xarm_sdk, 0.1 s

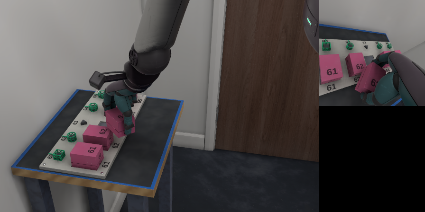R 530 75 69, 1 4 -100, 74 -68 -3, 55, tips 15 11 124, 24 81 126, 6 81 125, -10 42 56, -22 41 51. Base. Camera 260 761 572, 21 -82 -53, -97 -24 -1
arm.set_servo_cartesian([529.5, 75.4, 69.2, -178.5, -2.1, 47.4])
arm.set_gripper_position(491)
arm.move_thumb(14.7, 10.5, 124.5)
arm.move_index(23.9, 81.0, 125.6)
arm.move_middle(6.3, 81.0, 125.3)
arm.move_ring(-9.8, 41.9, 56.2)
arm.move_little(-21.9, 41.3, 51.5)
base.move(0.0, 0.0, 0.0)

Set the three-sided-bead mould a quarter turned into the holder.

arm.set_servo_cartesian([540.1, 62.7, 69.5, -178.1, -2.3, 54.9])
arm.set_gripper_position(360)
arm.move_thumb(15.8, 22.9, 123.5)
arm.move_index(23.4, 75.1, 125.5)
arm.move_middle(6.1, 73.9, 124.1)
arm.move_ring(-9.8, 42.1, 55.8)
arm.move_little(-21.2, 40.5, 52.3)
